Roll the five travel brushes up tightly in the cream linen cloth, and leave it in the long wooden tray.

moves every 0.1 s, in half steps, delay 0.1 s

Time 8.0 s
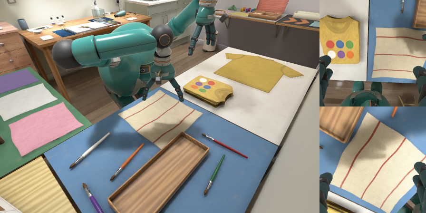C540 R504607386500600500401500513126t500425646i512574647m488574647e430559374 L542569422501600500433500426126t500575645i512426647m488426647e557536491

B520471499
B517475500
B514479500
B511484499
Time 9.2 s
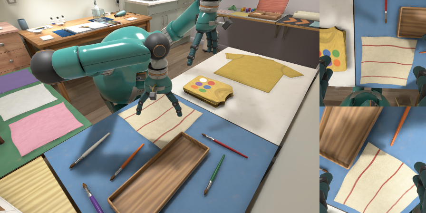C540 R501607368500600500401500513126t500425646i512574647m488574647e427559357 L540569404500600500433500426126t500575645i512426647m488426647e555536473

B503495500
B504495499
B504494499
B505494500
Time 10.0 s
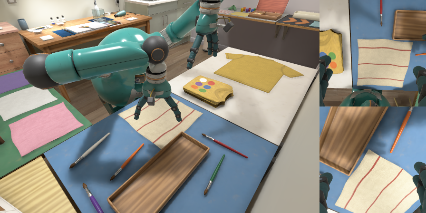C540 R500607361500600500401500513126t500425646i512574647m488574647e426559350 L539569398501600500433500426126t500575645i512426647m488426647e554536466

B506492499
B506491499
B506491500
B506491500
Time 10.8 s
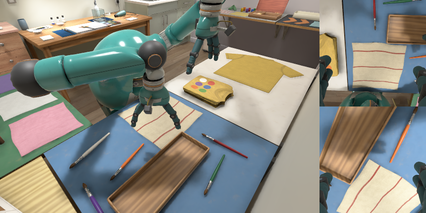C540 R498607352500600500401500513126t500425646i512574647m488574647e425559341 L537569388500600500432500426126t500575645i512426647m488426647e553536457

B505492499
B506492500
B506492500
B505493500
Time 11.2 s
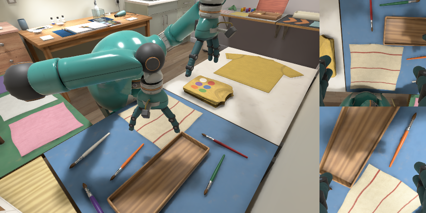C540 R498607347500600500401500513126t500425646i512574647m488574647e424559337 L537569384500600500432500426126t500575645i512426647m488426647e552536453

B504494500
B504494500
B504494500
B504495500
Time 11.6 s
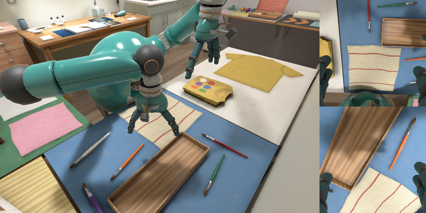C540 R497607344500600500401500513126t500425646i512574647m488574647e423559334 L536569381501600500432500426126t500575645i512426647m488426647e552536449

B503496500
B502496499
B502497499
hold
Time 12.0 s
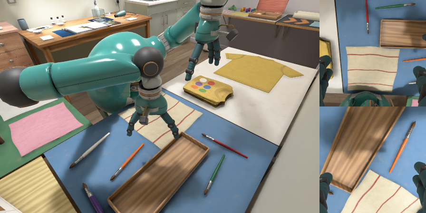C540 R496607342500600500401500513126t500425646i512574647m488574647e423559332 L536569379501600500432500427126t500575645i512426647m488426647e551536447

B501499500
hold
hold
hold
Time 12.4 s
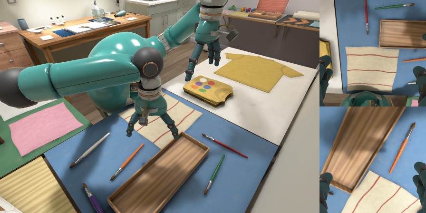C540 R496607342500600500401500513126t500425646i512574647m488574647e423559331 L536569378501600500432500427126t500575645i512426647m488426647e551536447

hold
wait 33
R497502499t500505500i500495500m500495500 L503508498t500495500i500505500m500505500
R496506500500502500500t500512500i500488500m500488500 L507516496t500488500i500512500m500512500
R493508500500504500500 L511522496500498500500t500488500i500512500m500512500
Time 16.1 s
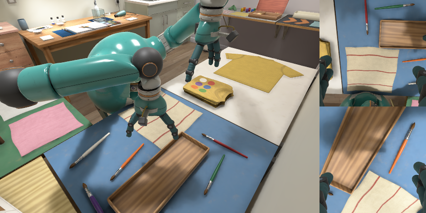C540 R496608342500600500401500514122t500430646i512569647m488569647e422559331 L536570378501600500432500426122t500570646i512431647m488431647e552537447

R491510501500504500500t500510499i500489499m500489499 L513526495t500490500i500511500m500511500
R489510502500506500500t500507500i500489500m500489500 L517532493500498500500t500493500i500511500m500511500
R489512502500506500500t500506500i500489500m500489500 L518538492t500494500i500511500m500511500
R487514501500506500500t500506500i500488500m500488500 L520544491500498500500t500494500i500511500m500511500
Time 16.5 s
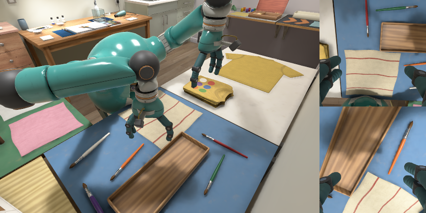C540 R494610342500600500402500518097t500441646i512555647m488555647e420560331 L540577376501600500433500426097t500559646i512445647m488445647e555540447

R487514501500506500500t500506500i500489499m500489499 L521544488500498500500t500494499i500511499m500511499
R484516500500508500500t500507499i500488494m500488494 L522546490500498500500t500493500i500511495m500511495
R482518501500508500500t500508500i500488489m500488489 L522546490500498500500t500492499i500512490m500512490
R480518502500508500500t500509499i500487485m500487485 L520546491500498500500t500492500i500513485m500513485
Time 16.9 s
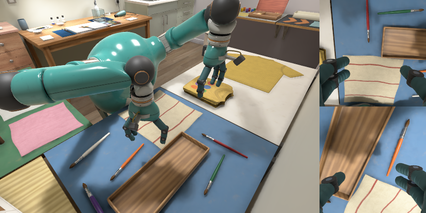C540 R490613342500600500403500523074t500449645i512539642m488539642e416561331 L544587374500600500434500425075t500551646i512460643m488460643e559545446

R482518501500508500500t500509496i500489489m500489489 L521544488500498500500t500491496i500511488m500511488
R482520501500508500500t500509493i500490494m500490494 L522544490500496500500t500491493i500511493m500511493
R480520502500510500500t500509489i500490498m500490498 L522546490t500491490i500510498m500510498
R480520502501510502500t500512487i500489499m500489499 L522546490t500488487i500506499m500506499
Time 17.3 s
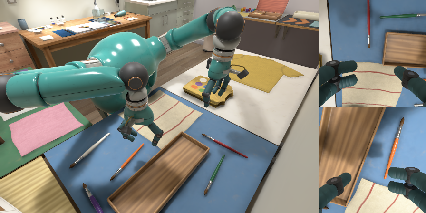C540 R486618343500600500404500529049t500461639i512527631m488527631e412563331 L549597372500600500436500423050t500540639i512473631m488473631e562550445

R480520502501510502500t500511490i500494499m500494499 L522546490500498500500t500489490i500506499m500506499e508516498
R480520502500508500500t500509495i500495500m500495500 L520544491t500491494
R479520500500508500500t500506499 L520544491500498500500t500494498i500503500m500503500
R479520500500510500500t500505500i500498500m500498500 L521546488t500495500
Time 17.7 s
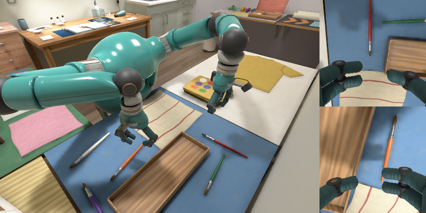C540 R482622343500600500407500536030t500472630i512519631m488519631e408565332 L553606370500600501437500422033t500528629i512478630m488478630e563554444

R480520502500510500500t500508500 L521546488500498500500t500496500i500499500m500499500
R480520502500508500500t500504499i500499499m500499499 L522546490500496500500t500495499i500501499m500501499
R482520501500508500500t500503500i500499500m500499500 L522544490t500497500i500501500m500501500
R482520501500510500500i500499500m500499500 L522546490499498498500t500499500
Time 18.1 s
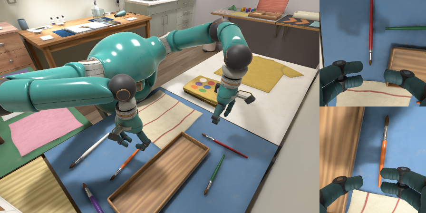C540 R478626343500600500409500542023t500478629i512518630m488518630e404566333 L558616367500600501439500421027t500523629i512479630m488479630e565560442

R482520501500510500500t500502499i500497499m500497499 L520546491497498499500t500498499i500503499m500503499
R484520500500508500500t500501500i500499500m500499500 L520544491498498501500t500499500i500499500m500499500
R487518501500506500500t500502500i500501500m500501500 L522544490500498500500i500499500m500499500
R487516501500506500500 L517542490500498500500t500500501
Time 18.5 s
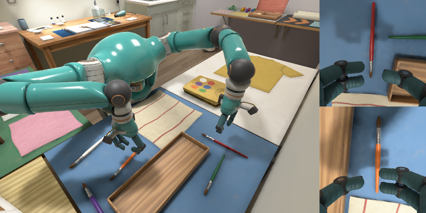C540 R474630343500600500412500547021t500479629i512517630m488517630e400568334 L562626365500600500440500420025t500522629i512480630m488480630e566565440

R488516500500506500500 L514540492500498500500
R491514501500506500500 L513534495
R491512501 L510528497
R494512501 L505520497
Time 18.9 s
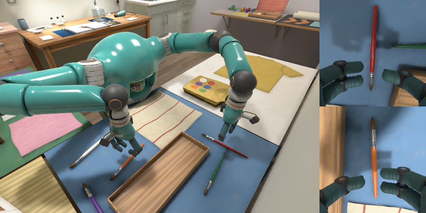C540 R472633343500600500414500551021t500480629i512518630m488518630e398568334 L565633364500600500440500420026t500522630i512479630m488479630e567570439

R497510499 L502516499
R500508500 L502510499
R500506500
R500504500
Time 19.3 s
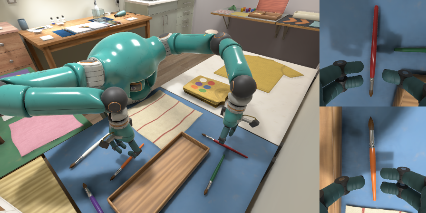C540 R472635344500600500414500551021t500480629i512518630m488518630e398569334 L566636363500600500440500420026t500522630i512479630m488479630e567571438

hold
hold
R498518501t500499500i500501500m500501500 L498518501
R497538502 L499536498
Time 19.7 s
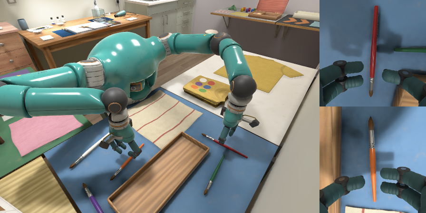C540 R472637344500600500414500551021t500480629i512519630m488519630e398569334 L565637364500600500440500420026t500522630i512479630m488479630e567572438

R497548502 L499548498500502500500
R498546501 L499546498
R498534501 L500534500
R500522500 L500522500
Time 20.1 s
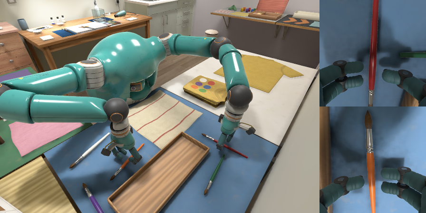C540 R471646344500600500414500551023t500479629i512519630m488519630e399571333 L565646363500600500440500420026t500522630i512479630m488479630e568576437

R500516500 L500516500
R500514500 L500514500500502500500
L500508500
L500504500
